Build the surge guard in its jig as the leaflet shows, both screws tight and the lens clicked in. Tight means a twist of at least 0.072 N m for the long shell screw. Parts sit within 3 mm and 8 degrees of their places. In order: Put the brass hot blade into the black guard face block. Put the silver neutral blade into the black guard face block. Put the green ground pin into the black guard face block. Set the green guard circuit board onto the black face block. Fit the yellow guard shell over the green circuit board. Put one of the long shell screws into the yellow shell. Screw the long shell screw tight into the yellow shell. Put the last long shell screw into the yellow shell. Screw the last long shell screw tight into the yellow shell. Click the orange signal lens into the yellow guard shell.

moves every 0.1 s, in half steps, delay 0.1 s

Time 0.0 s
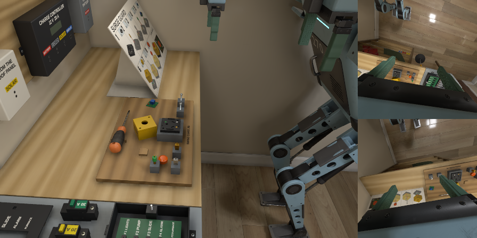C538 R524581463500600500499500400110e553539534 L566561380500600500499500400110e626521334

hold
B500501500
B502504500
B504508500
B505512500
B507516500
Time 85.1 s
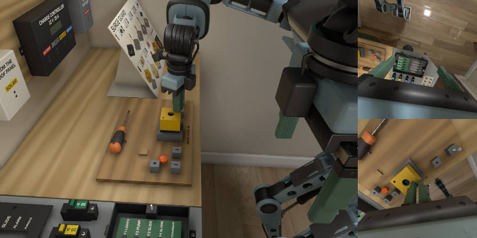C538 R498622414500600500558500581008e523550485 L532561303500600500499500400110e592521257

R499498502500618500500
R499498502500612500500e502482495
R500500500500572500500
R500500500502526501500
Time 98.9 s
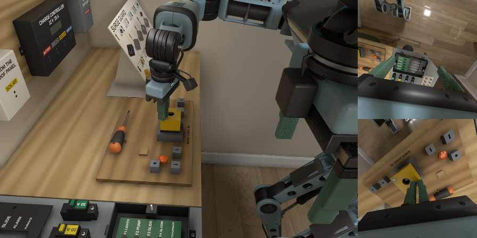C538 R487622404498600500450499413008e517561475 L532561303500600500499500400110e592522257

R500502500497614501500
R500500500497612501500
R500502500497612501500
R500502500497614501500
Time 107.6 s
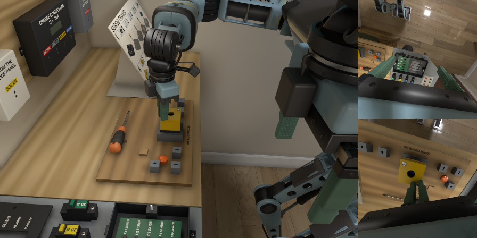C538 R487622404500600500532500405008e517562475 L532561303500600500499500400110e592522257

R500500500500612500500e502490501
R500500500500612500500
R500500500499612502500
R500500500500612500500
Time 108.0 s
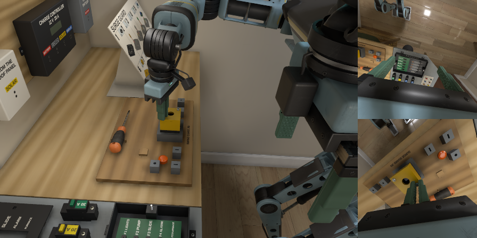C538 R487622404500600500449500414008e517560475 L532561303500600500499500400110e592521257

R500500500500612500500e501488498
R500500500500612500500
R500500500500612500500
R500500500500612500500
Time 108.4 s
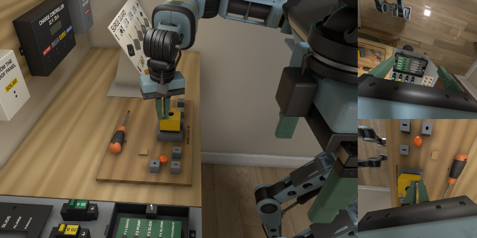C538 R487622404500600500402500482008e517559475 L532561303500600500499500400110e592521257

R500500500499612502500
R500500500500612500500
R500500500500612500500e500488496
R500500500502612501500
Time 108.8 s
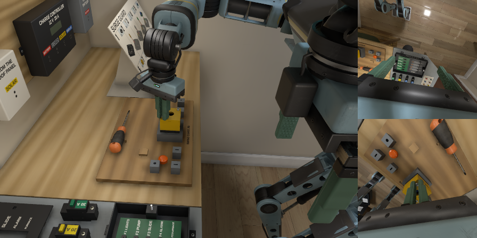C538 R487622404500600499422500562008e518558475 L532561303500600500499500400110e592521257

R500498500500612500500
R500500500500612500500
R500500500500612500500e501488498
R500498500500612500500
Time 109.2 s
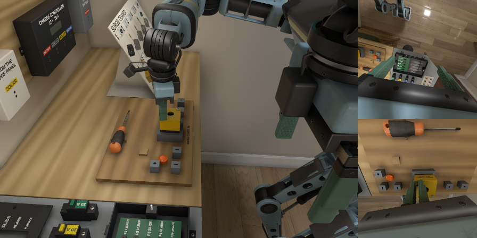C538 R487622404500600500496500600008e518556475 L532561303500600500499500400110e592521257

R500500500500612500500
R500500500500612500500
R500500500500614500500e501484494
R500500500500616500500
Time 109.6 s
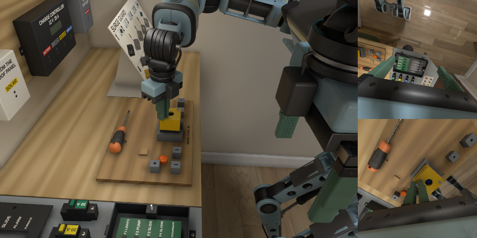C538 R487622404500600500572500569008e518554474 L532561303500600500499500400110e592522257

R500500500500618500500
R500500500500614500500
R500500500500574500500
R500500500500526500500
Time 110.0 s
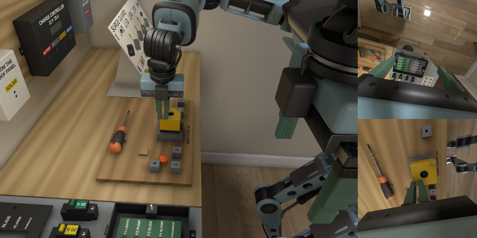C538 R487622404500600500600500492008e518551473 L532561303500600500499500400110e592521257

hold
hold
R500500500500450500510
R500500500500400500508e499506502
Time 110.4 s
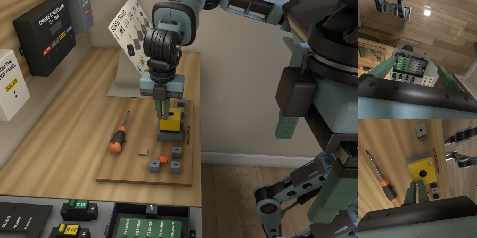C538 R487622404500600500600500492008e518551473 L532561303500600500499500400110e592521257

R500500500500384500500
R500500500500384500500
R500500500500386500500
R500500500500386500500
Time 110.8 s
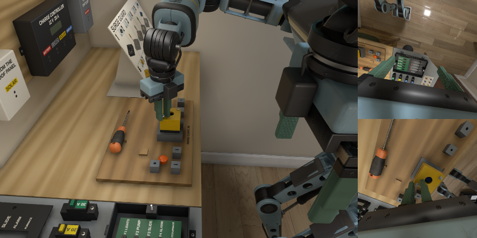C538 R487622404500600499570501572016e518553474 L532561303500600500499500400110e592521257

R500500500502388501500
R500498500500388500500e498506499
R500500500500388500500
R500500500500388500500
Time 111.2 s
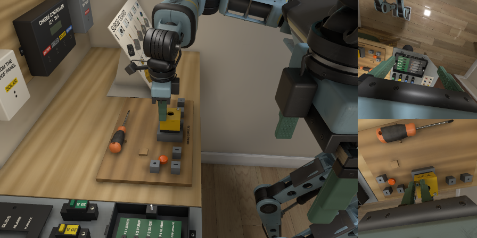C538 R487622404500600500491500600016e518556474 L532561303500600500499500400110e592522257

R500498500500388500500e500502500
R500502500500388500500
R500502500500388500500
R502502501500388500500
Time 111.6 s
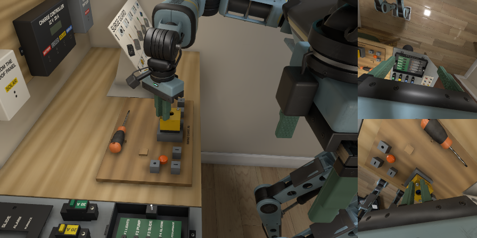C538 R487622404500600500419500559016e518557475 L532561303500600500499500400110e592521257

R500498500500388500500
R500500500500388500500
R500500500500388500500e500500500
R500500500500388500500
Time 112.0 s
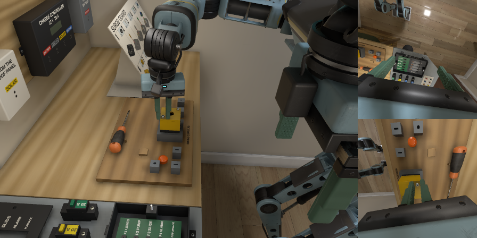C538 R487622404499600500403499477016e517560475 L532561303500600500499500400110e592521257

R500500500500388500500
R500500500501388498500
R500500500501388498500
R500500500500388500500
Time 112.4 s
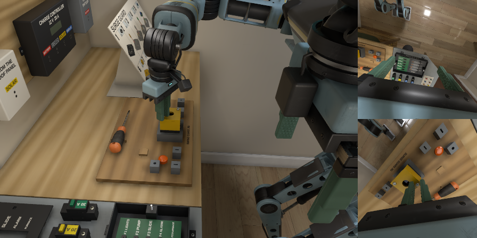C538 R487622404500600500454500411016e517561475 L532561303500600500499500400110e592521257

R500500500500390500500e500500500
R500500500500388500500
R500500500500388500500
R500500500500388500500
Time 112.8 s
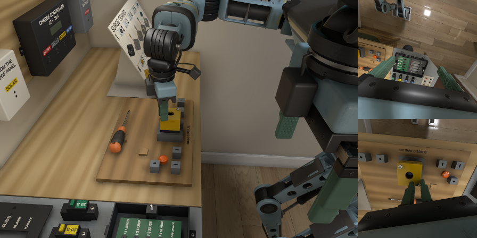C538 R487622404500600500536500407016e517562475 L532561303500600500499500400110e592521257

R500500500500394500500
R500500500500432500500
R500500500500474500500
hold
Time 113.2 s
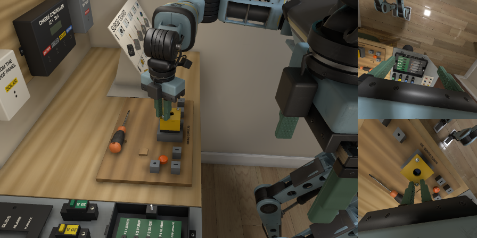C538 R487622404500600500584500446016e517563476 L532561303500600500499500400110e592521257

hold
R500500500500548500484e499492497
R500500500500596500500
R500498500500612500500
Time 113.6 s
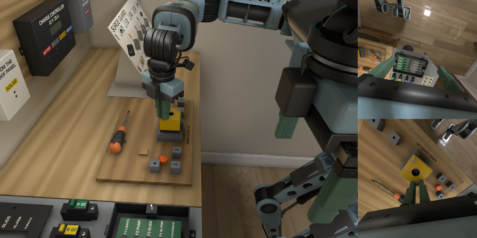C538 R487622404500600500568500427008e517562475 L532561303500600500499500400110e592522257

R500498500500612500500
R500500500500612500500e501490498
R500500500500612500500
R500500500500612500500
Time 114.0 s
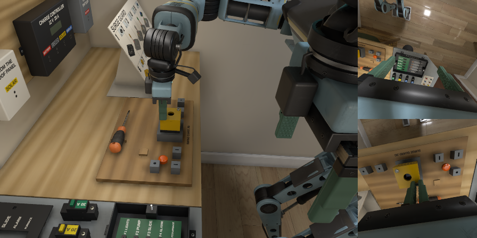C538 R487622404500600500490500401008e517561475 L532561303500600500499500400110e592521257

R500500500500612500500
R500498500500612500500e501488498
R500498500500612500500
R500500500500612500500
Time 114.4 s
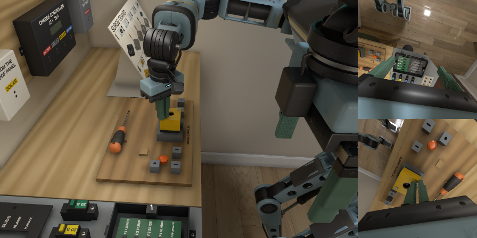C538 R487621405500600500418500443008e517560475 L532561303500600500499500400110e592521257

R500500500500612500500
R500498500500612500500
R501498498500612500500e501486498
R500500500500612500500
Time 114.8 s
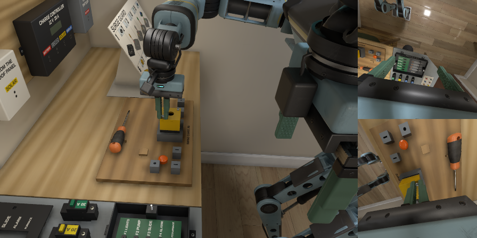C538 R487622404500600500403500524008e518559475 L532561303500600500499500400110e592521257

R500498500502610501500
R500498500500612500500
R500498500500612500500
R500500500500612500500
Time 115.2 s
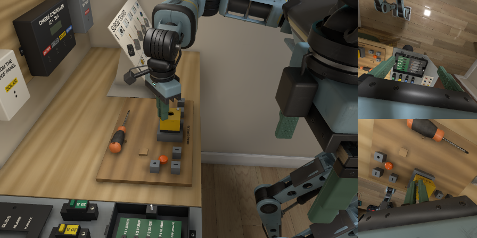C538 R487622404500600500455500589008e518557475 L532561303500600500499500400110e592521257

R500500500500612500500e502482496
R500498500500612500500
R500498500502612501500
R500500500502614501500
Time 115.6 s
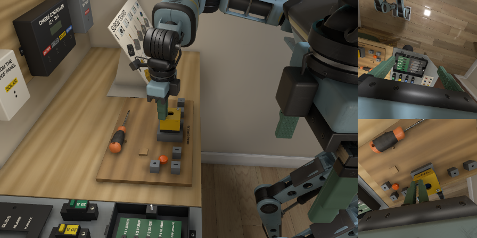C538 R487622404500600499537501593008e518554474 L532561303500600500499500400110e592521257

R500498500500614500500
R500498500500616500500
R500500500500618500500e502484496 Le500502500
R500500500500612500500
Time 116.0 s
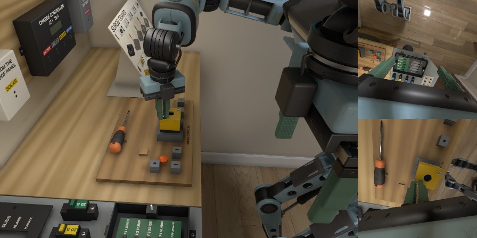C538 R487622404500600500595500530008e518553474 L532561303500600500499500400110e592521257

R500498500500572500500
R500498500500526500500
hold
hold
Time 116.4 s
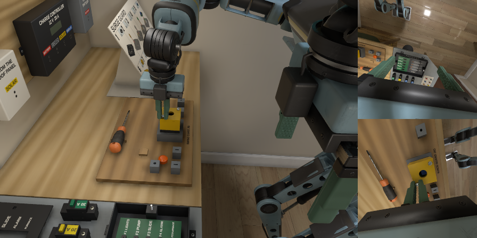C538 R487622404500600500599500487008e518551473 L532561303500600500499500400110e592521257

R500498500500450500510
R500498500500400500508
R502500501500384500500
R502502501500384500500
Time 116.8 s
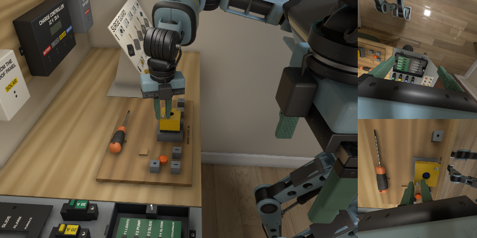C538 R487621404499600500594501535016e518552474 L532561303500600500499500400110e592521257

R500500500500386500500e498506499
R500500500502386501500
R500500500502388501500
R500500500501388498500
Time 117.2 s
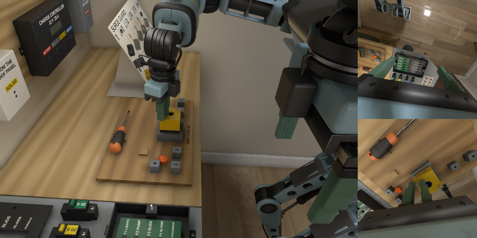C538 R487621404499600500533500594016e518554474 L532561303500600500499500400110e592522257

R500500500501388498500
R500500500500388500500e499508502
R500500500498388499500
R500500500500388500500
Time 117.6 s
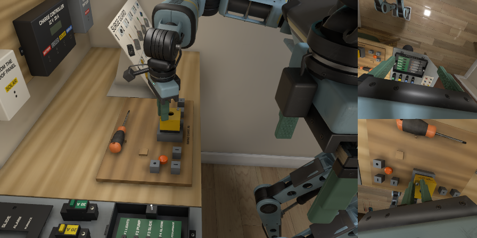C538 R487622404500600500451500587016e518557475 L532561303500600500499500400110e592522257

R500500500500388500500e500502500
R500500500500388500500
R500500500500388500500
R500502500500388500500
